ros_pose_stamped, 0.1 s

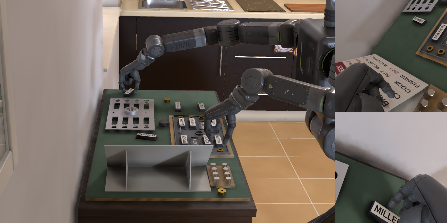R 682 -437 30, -1 0 -100, 94 -33 0, 18, tips 15 24 125, 15 69 126, 7 44 74, -10 40 66, -21 39 59. L 402 301 145, 0 0 -100, -91 41 0, 14, tips 15 -26 124, 15 -68 125, 7 -43 74, -10 -40 66, -21 -39 59. Base. Camera 607 1761 804, -4 -93 -37, -100 3 3
right_pose: {position: {x: 0.6816, y: -0.4366, z: 0.0297}, orientation: {x: -0.815, y: -0.579, z: 0.003, w: 0.001}}
right_gripper: {position: 0.0178}
right_thumb: {thumb_x: 0.0150, thumb_y: 0.0237, thumb_z: 0.1246}
right_index: {index_x: 0.0152, index_y: 0.0694, index_z: 0.1256}
right_middle: {middle_x: 0.0065, middle_y: 0.0437, middle_z: 0.0739}
right_ring: {ring_x: -0.0098, ring_y: 0.0400, ring_z: 0.0664}
right_little: {little_x: -0.0213, little_y: 0.0387, little_z: 0.0592}
left_pose: {position: {x: 0.4017, y: 0.3005, z: 0.1451}, orientation: {x: -0.542, y: 0.840, z: 0.002, w: 0.001}}
left_gripper: {position: 0.0144}
left_thumb: {thumb_x: 0.0149, thumb_y: -0.0263, thumb_z: 0.1238}
left_index: {index_x: 0.0154, index_y: -0.0681, index_z: 0.1254}
left_middle: {middle_x: 0.0065, middle_y: -0.0433, middle_z: 0.0743}
left_ring: {ring_x: -0.0098, ring_y: -0.0404, ring_z: 0.0660}
left_little: {little_x: -0.0213, little_y: -0.0392, little_z: 0.0594}
base: {forward: 0.0000, left: 0.0000, turn_left: 0.000}

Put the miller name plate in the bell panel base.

right_pose: {position: {x: 0.6818, y: -0.4368, z: 0.0297}, orientation: {x: -0.816, y: -0.579, z: 0.002, w: 0.000}}
right_gripper: {position: 0.0108}
right_thumb: {thumb_x: 0.0150, thumb_y: 0.0288, thumb_z: 0.1246}
right_index: {index_x: 0.0152, index_y: 0.0633, index_z: 0.1256}
right_middle: {middle_x: 0.0057, middle_y: 0.0431, middle_z: 0.0743}
right_ring: {ring_x: -0.0098, ring_y: 0.0401, ring_z: 0.0666}
right_little: {little_x: -0.0211, little_y: 0.0387, little_z: 0.0591}
left_pose: {position: {x: 0.4015, y: 0.3006, z: 0.1452}, orientation: {x: -0.542, y: 0.840, z: 0.001, w: 0.001}}
left_gripper: {position: 0.0147}
left_thumb: {thumb_x: 0.0150, thumb_y: -0.0267, thumb_z: 0.1238}
left_index: {index_x: 0.0153, index_y: -0.0683, index_z: 0.1253}
left_middle: {middle_x: 0.0065, middle_y: -0.0434, middle_z: 0.0740}
left_ring: {ring_x: -0.0098, ring_y: -0.0404, ring_z: 0.0658}
left_little: {little_x: -0.0207, little_y: -0.0391, little_z: 0.0588}
base: {forward: 0.0001, left: 0.0000, turn_left: 0.000}
